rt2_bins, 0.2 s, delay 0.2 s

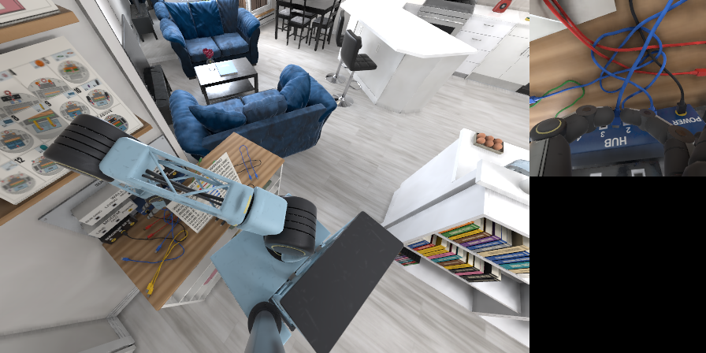R 709 300 921, 33 1 -94, 9 100 4, 7, tips 0 -17 159, 30 126 155, 0 13 161, -30 127 155. Base. Camera -7 158 1898, 41 -35 -84, -65 -76 0

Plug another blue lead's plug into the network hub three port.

0 142 117 119 129 122 159 255 128 128 128 128 128 128 128 128 128 128 128 128 128 128 128
